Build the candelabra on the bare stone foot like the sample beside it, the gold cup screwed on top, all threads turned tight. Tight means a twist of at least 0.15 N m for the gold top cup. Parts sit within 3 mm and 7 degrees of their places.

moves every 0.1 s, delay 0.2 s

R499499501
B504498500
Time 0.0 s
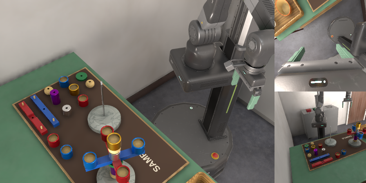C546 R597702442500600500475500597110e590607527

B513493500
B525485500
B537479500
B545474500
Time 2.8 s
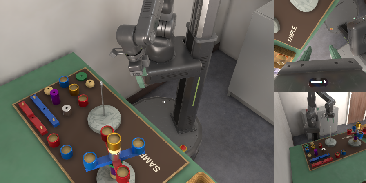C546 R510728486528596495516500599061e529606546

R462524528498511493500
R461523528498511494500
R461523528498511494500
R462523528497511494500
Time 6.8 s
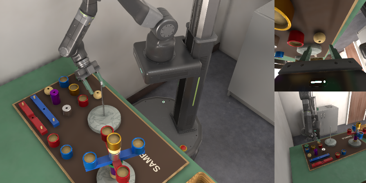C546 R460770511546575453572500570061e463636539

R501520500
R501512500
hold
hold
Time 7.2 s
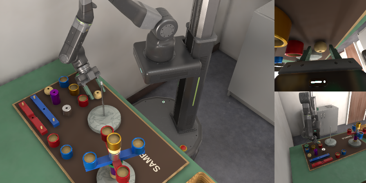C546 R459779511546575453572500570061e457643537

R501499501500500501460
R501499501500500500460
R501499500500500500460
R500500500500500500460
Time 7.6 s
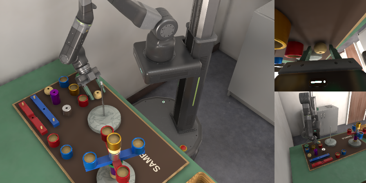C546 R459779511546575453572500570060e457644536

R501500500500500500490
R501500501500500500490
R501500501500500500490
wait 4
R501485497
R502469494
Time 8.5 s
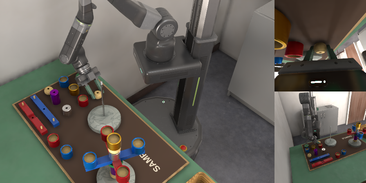C546 R459779511546575453572500570043e457644536

R505457488
R506453482
R506451479
R506451478
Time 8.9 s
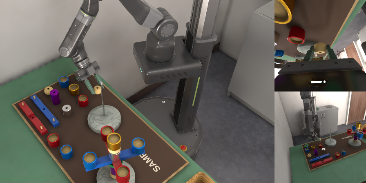C546 R460765507546575453572500570043e465635537

R507451478
R507451479
R506451479
R506451479
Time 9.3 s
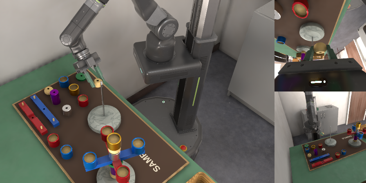C546 R463744497546576453572500570043e483622539

R506452479
R506454479
R506465482
R505477486
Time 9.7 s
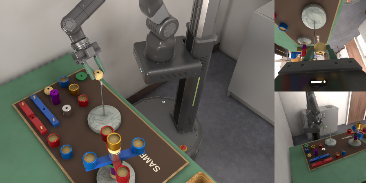C546 R465722488546576453572500570043e499613543

R502489493
R500496498
hold
hold
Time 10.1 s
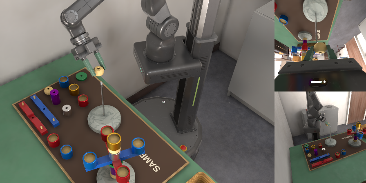C546 R467714483546575453572500570043e505611544

R501500501
hold
R501500502
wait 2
R500500501
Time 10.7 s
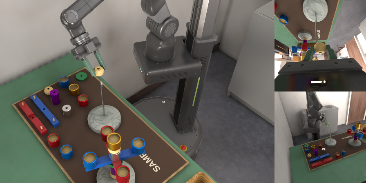C546 R467714483546575453572500570043e505611544

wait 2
R504499491
R507500482
R508502481
R507504485
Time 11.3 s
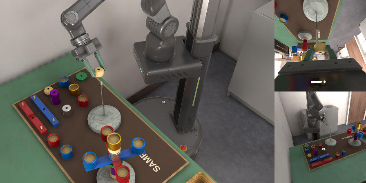C546 R468714480546575453572500570043e505611544

R504502492
R501500498
hold
hold
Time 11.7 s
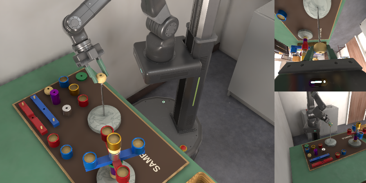C546 R470715474546575453572500570043e505612541

hold
hold
R501499501
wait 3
R501502501
R501504501
R501504501
R500503501
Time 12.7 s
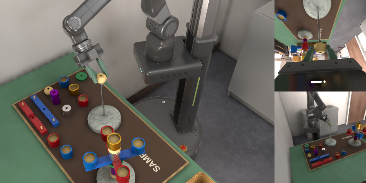C546 R470716474546575453572500570043e504612540

R500504501
R501503501
R501501501
hold
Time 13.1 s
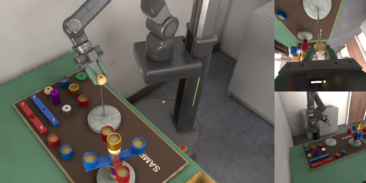C546 R470718474546575453572500570043e503612540

hold
R500513501
R501527501
R501538500
R500545501500500501500
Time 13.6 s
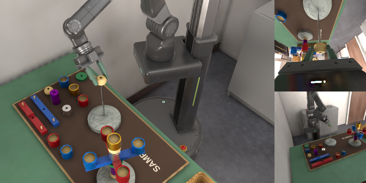C546 R470720475546575453572500570043e502613539

R500549501
R500548501
R501548501
R501547501
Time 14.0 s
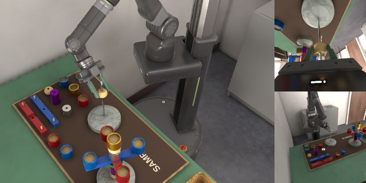C546 R470740474546575453571500570043e492620530

R500545501
R500540501
R501529501
R501518501
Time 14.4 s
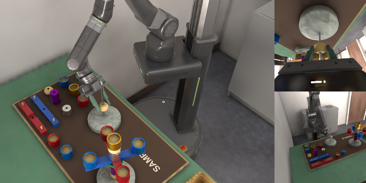C546 R470761474546575453572500570043e480632520

R500508501
hold
hold
R500499501500500500513
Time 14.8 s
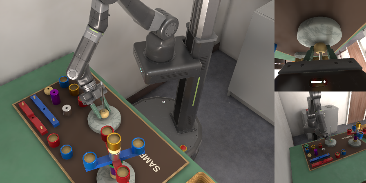C546 R470770474546575453572500570043e474638516

hold
hold
hold
R501499501
hold
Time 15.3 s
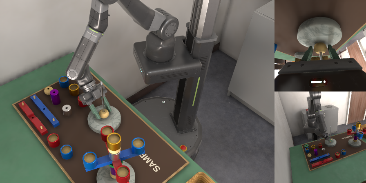C546 R470770474546575453572500570056e474638516

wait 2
R501484501
R501466501
R501454502
R501448501
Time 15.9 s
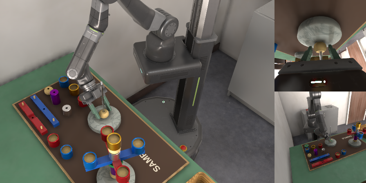C546 R469768474546575453572500570056e476636517

R501445500
R501445501
R501445501
R500445501
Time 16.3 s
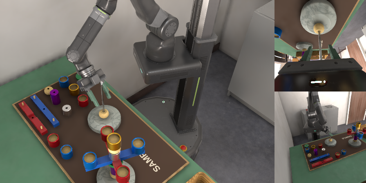C546 R470746474546576453572500570056e489623527

R495448503
R487457506
R474485512
R463514517
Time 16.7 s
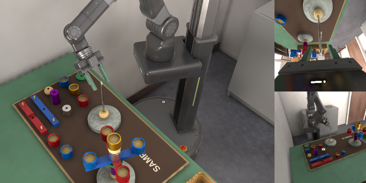C546 R469722475546576453572500570056e501614538

R458530519
R459533519
R461533519
R461532518
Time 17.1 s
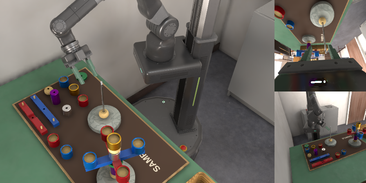C546 R454724481546575453572500570056e492617538

R461532518
R461532519
R461532519
R461532518
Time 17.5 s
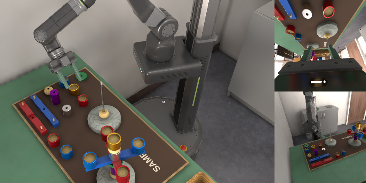C546 R436738489546575453571500570056e474629536

R461532518
R463531517
R473528513
R484523508
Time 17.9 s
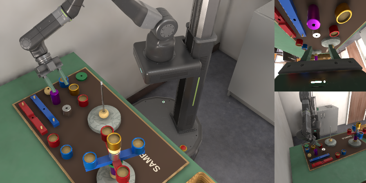C546 R418753497546575453571500570056e457643537

R493512504
hold
R501499500
hold
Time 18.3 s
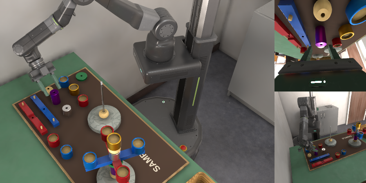C546 R410763501546575453571500570056e449653538

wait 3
R501499500
hold
hold
R502509502
R503519504
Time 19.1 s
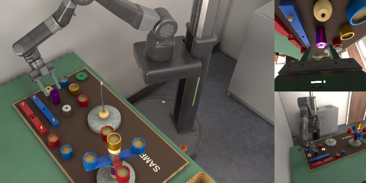C546 R410763501546575453572500570056e449653538

R503523503
R502520501
R501512501
hold
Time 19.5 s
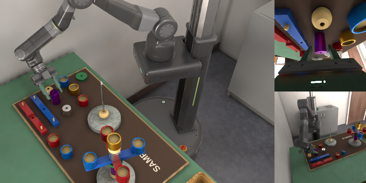C546 R410771502546575453572500570056e447656537

hold
R501499500500500500460
R501499500500500500460
R501499500500500500460
hold
R501499500500500500460
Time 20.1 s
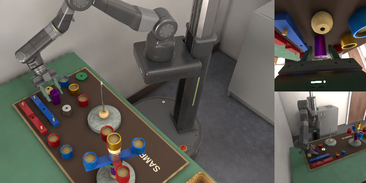C546 R410773502546575453572500570056e446658537

R501500500500500500490
R500500500500500500490
R500500501500500500490
hold
hold
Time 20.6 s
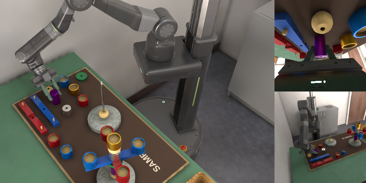C546 R410773502546575453572500570039e446659537

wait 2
R502485500
R504469499
R508456497
R512451495
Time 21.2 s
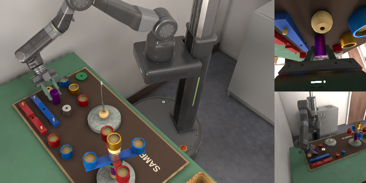C546 R410771502546575453572500570039e447657537

R517450493
R521452490
R526455488
R530457487
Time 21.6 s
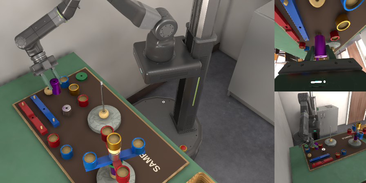C546 R415750500546575453572500570039e457643539

R532460486
R534463485
R537466484
R539467483
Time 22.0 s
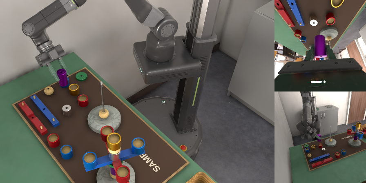C546 R428732494546576453572500570039e472629539

R539468483
R539469483
R540470482
R540471482
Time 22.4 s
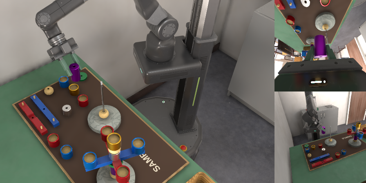C546 R444717486546576453572500570039e489618541

R541476482
R540484483
R528500488
R514514495
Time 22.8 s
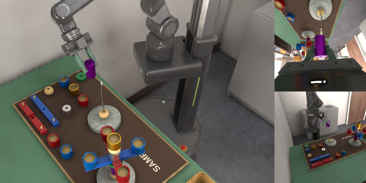C546 R462705478546576453572500570039e505611544

R504513499
hold
R501500501
hold
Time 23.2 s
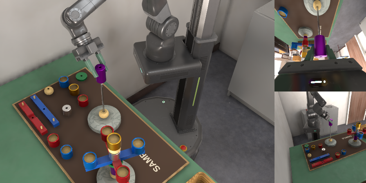C546 R470708474546575453572500570039e508610543

hold
hold
hold
R500499502
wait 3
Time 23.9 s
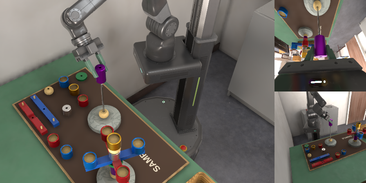C546 R470708474546575453572500570039e508610543

R501501501
R500503501
R500504500
R501504500
R501504501
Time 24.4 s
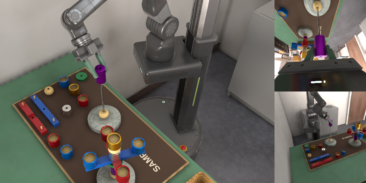C546 R470709474546575453572500570039e508610543

R501504501
R500503501
hold
hold
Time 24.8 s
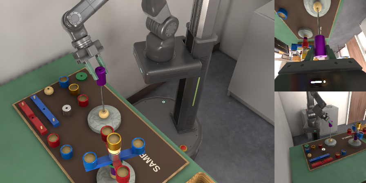C546 R470711474546575453572500570039e507611542

R501499501
hold
R501505501
R501516501
R500527501
R500536501
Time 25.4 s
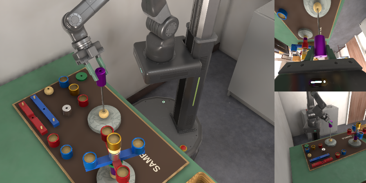C546 R470714474546575453572500570039e506611542

R501542501
R500543501500500501500
R500542501
R500542501
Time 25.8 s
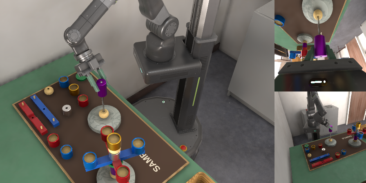C546 R470730474546575453572500570039e498615535

R500540501
R501536501
R501528501
R501519501
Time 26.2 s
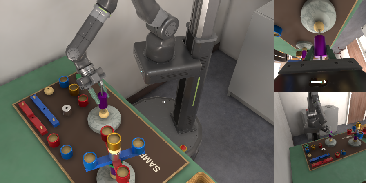C546 R470749474546575453572500570039e488623527

R500510501
hold
hold
R501499501500500500513
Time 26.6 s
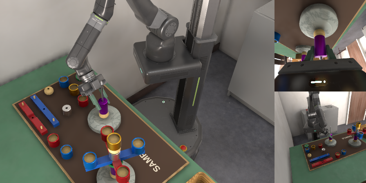C546 R470756474546575453572500570039e483629522

hold
hold
hold
hold
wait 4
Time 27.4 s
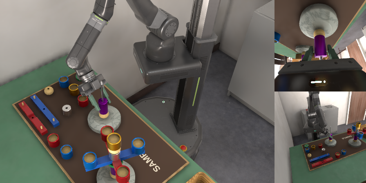C546 R470756474546576453572500570052e483629522

hold
R500486501
R500470501
R500458503
R498457508500500500523
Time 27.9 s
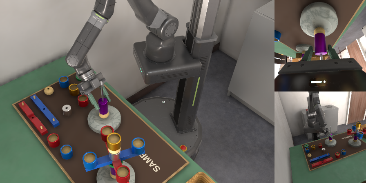C546 R469752474546575453572500570052e484627523

R490476522501500501500
R482499536502500502500
R479513543503500502500
R479518543503500502500
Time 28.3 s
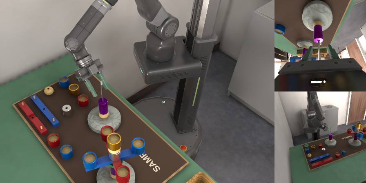C546 R466739481545577454572500570052e492619532

R480520543502500503500
R480520543502500503500
R480520543503500503500
R479520542503500502500
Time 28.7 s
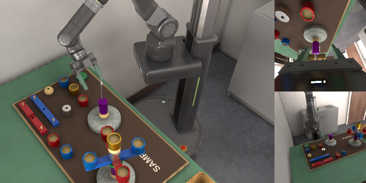C546 R457747500542580456572500570075e484622538

R479519542503499502500
R480519543503499503500
R480520543503500503500
R480520542503500503500
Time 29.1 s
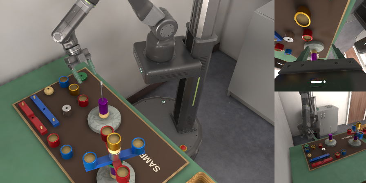C546 R447756519540583460571500570075e473626544

R480521541503500503500
R482521538
R486520529502500502500
R491516519
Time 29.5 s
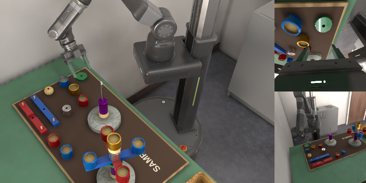C546 R438765537536585463571500570075e463632552

R497509509
hold
hold
hold
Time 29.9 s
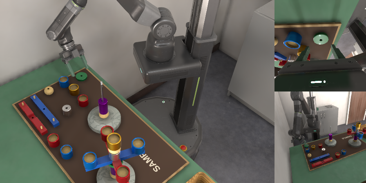C546 R435771544535586464571500570075e457638557

hold
hold
R501499499
hold
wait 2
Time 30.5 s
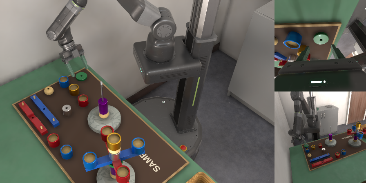C546 R435771544535586464571500570075e457638556

R502508501
R504517503
R503520503
R502518501
R501511500
